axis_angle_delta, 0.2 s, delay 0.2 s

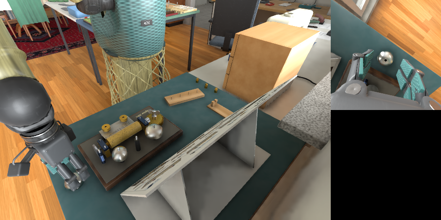R 737 -467 51, 0 0 -100, -87 -49 0, 72. Base. Camera 1069 -358 470, -67 35 -65, 47 88 -1

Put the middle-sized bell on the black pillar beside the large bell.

position: 0.3 -0.1 -2.9; rotation: 0.15 0.98 0.11 0.1
base: 0.0 0.0 0.0
